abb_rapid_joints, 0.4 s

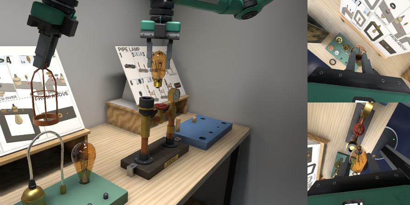R joints 64 8 -92 102 64 -90 -49, 419 88 347, -1 0 -100, -59 -81 0, 44. L joints 62 77 -95 131 44 -80 -62, 407 408 359, 20 28 -94, 82 -58 0, 17. Torso joints 939. Base. Camera -176 481 427, 81 -52 -27, -53 -85 5
T_ROB_R: MoveAbsJ [63.9,7.9,-91.6,102.2,63.8,-90.4,-49.4], vmax, fine, tool0;
T_ROB_R: g_MoveTo 43.6;
T_ROB_L: MoveAbsJ [62.1,76.8,-94.6,131.0,44.4,-79.9,-61.5], vmax, fine, tool0;
T_ROB_L: g_MoveTo 16.6;
Set_torso [938.7];
Set_base [0.0,0.0,0.0];

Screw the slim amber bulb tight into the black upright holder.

T_ROB_R: MoveAbsJ [63.5,3.8,-93.9,95.9,62.7,-86.8,-59.8], vmax, fine, tool0;
T_ROB_R: g_MoveTo 40.2;
T_ROB_L: MoveAbsJ [62.1,76.7,-94.6,131.1,44.4,-80.1,-61.4], vmax, fine, tool0;
T_ROB_L: g_MoveTo 0.0;
